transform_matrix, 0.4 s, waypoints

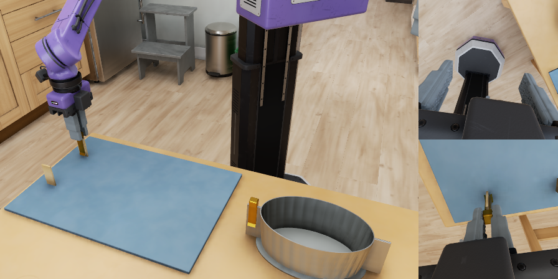R 95 -662 828, 0 1 -100, 67 -74 -1, 13. L 480 -13 1110, 0 0 -100, 0 -100 0, 94. Base. Camera 959 -703 1349, -75 34 -56, 42 91 -1
right matrix: 0.741 0.672 -0.002 0.095 0.672 -0.741 0.006 -0.662 0.003 -0.006 -1.000 0.828; gripper: 0.013
left matrix: 1.000 0.000 0.000 0.480 0.000 -1.000 0.000 -0.013 0.000 0.000 -1.000 1.110; gripper: 0.094
base: 0.000 0.000 0.000

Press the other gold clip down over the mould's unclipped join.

right matrix: 0.740 0.673 -0.001 0.104 0.673 -0.740 0.006 -0.656 0.003 -0.005 -1.000 0.919; gripper: 0.000
